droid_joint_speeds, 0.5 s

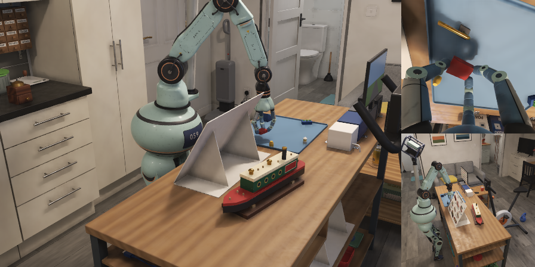R joints -24 29 126 -6 18 -44, 361 169 54, 5 3 -100, 29 96 4, 38, tips 0 -45 147, 14 11 148, -15 10 149. Torso joints 315. Base. Camera 1090 -1441 719, -52 77 -37, 84 55 -2

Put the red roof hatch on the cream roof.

[0.26, -0.29, -0.05, 0.16, -0.18, 0.10, 0.84, 0.000, 0.000, 0.000, 0.000, 0.000, 0.000, 0.000, 0.000, 0.000, 0.000, 0.000, 0.000, 0.000]
